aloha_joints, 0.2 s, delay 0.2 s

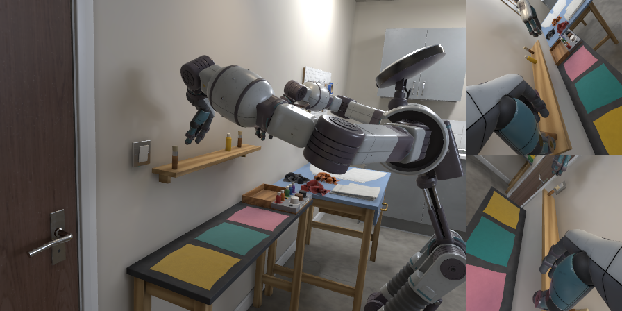R joints 122 46 -84 118 81 -64 5, 659 -45 1216, 29 -14 -95, 41 91 -1, 36, tips 22 30 153, 30 86 155, 6 87 155. L joints 117 75 -74 86 118 -79 -74, 706 518 1256, 36 6 -93, -17 99 0, 38, tips 21 -28 154, 30 -87 155, 6 -87 155. Torso joints 487. Base. Camera 51 1520 1437, 44 -88 -19, -89 -46 6
[2.037, 1.308, -1.292, 1.496, 2.056, -1.376, -1.300, 0.32, 0.021, -0.028, 0.154, 0.030, -0.087, 0.155, 0.006, -0.087, 0.155, 2.132, 0.809, -1.459, 2.065, 1.411, -1.124, 0.079, 0.30, 0.022, 0.030, 0.153, 0.030, 0.086, 0.155, 0.006, 0.087, 0.155, 0.487, 0.000, 0.000, 0.000]

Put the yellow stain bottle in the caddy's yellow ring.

[2.037, 1.308, -1.292, 1.495, 2.057, -1.376, -1.300, 0.32, 0.021, -0.028, 0.154, 0.030, -0.087, 0.155, 0.006, -0.087, 0.155, 2.120, 0.688, -1.405, 1.860, 1.592, -1.110, -0.229, 0.30, 0.022, 0.030, 0.153, 0.030, 0.086, 0.155, 0.006, 0.086, 0.155, 0.487, 0.000, 0.000, 0.000]
